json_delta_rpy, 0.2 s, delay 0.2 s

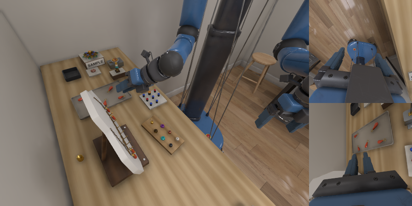R 375 -453 132, -6 -78 -63, -61 52 -59, 20. L 451 96 121, 0 0 -100, 0 -100 0, 94. Base. Camera 773 -291 509, -67 -6 -74, -13 99 4

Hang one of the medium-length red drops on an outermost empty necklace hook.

{"right": {"position": {"x": -11.9, "y": -12.3, "z": -9.4}, "rotation": {"roll": 9.3, "pitch": -7.2, "yaw": -15.6}}}
